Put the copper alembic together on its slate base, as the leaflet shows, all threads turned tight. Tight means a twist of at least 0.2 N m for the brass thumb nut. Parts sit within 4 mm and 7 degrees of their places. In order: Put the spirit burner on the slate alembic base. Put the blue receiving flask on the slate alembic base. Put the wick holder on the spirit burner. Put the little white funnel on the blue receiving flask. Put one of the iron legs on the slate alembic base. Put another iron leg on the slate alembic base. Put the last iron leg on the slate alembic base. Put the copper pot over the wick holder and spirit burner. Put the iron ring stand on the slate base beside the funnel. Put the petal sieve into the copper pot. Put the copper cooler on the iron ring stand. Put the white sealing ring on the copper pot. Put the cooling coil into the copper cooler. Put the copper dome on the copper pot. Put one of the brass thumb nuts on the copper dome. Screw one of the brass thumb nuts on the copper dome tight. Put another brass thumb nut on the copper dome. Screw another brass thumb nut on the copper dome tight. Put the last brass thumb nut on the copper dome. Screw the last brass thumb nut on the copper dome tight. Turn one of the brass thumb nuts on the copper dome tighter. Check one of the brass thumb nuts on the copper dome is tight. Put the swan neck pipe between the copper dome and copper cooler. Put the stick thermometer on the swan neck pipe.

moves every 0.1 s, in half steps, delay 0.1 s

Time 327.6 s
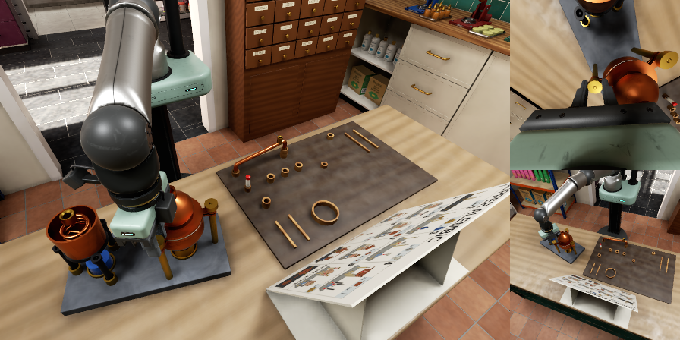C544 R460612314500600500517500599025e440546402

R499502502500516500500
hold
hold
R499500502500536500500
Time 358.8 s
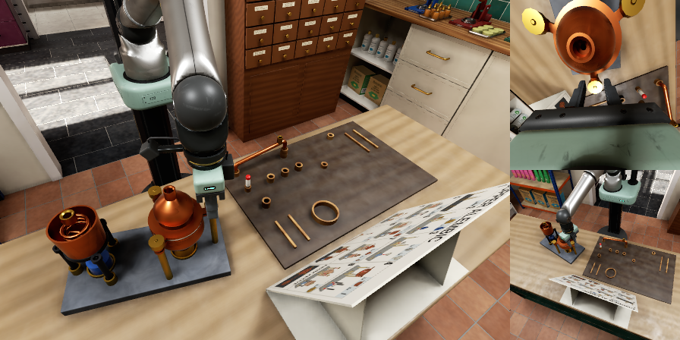C544 R481613336500600500463500593034e455528418

R498500499500418500500
R500500500500450500500
hold
R500500500500498500500
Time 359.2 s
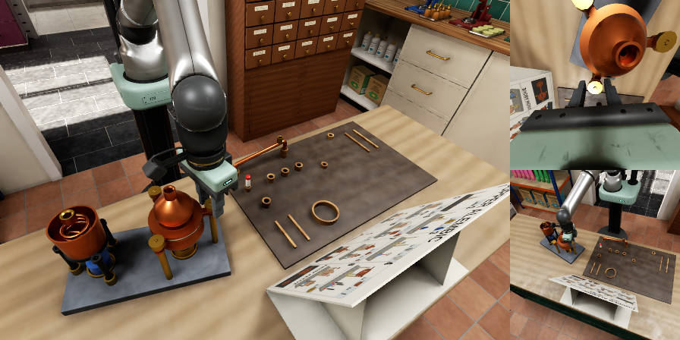C544 R481612336500600500430500571034e452527417

hold
R500500500500500500466
hold
hold
hold
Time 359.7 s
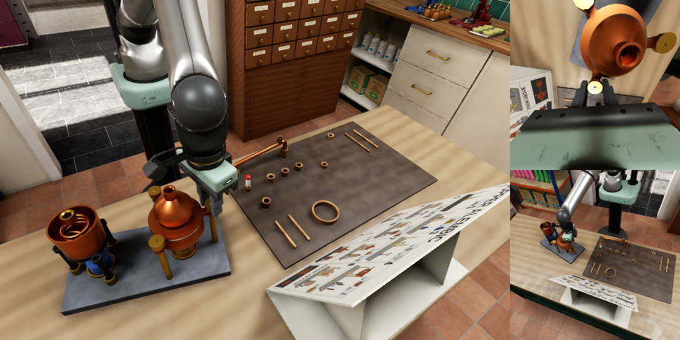C544 R481612336500600500430500571026e452527417

R500500500500508500500
R500500500500544500500
R500500500500578500500
R500500500500558500500
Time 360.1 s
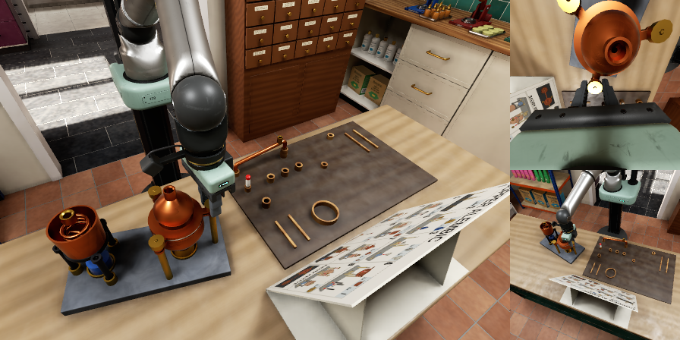C544 R481612336500600500448500585026e453527418

hold
R501500498
hold
R501500498500500500510
hold
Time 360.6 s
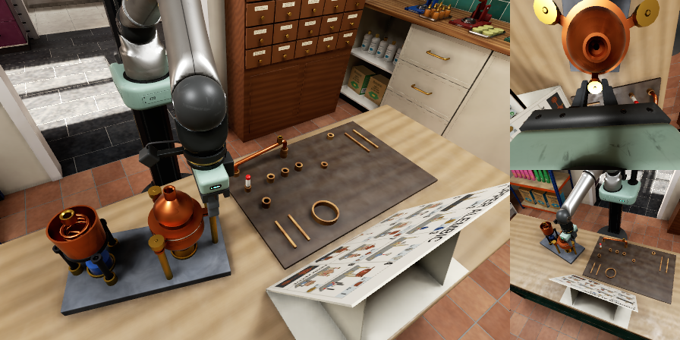C544 R481612336500600500463500593024e454528418

hold
hold
R499496502
R499480502
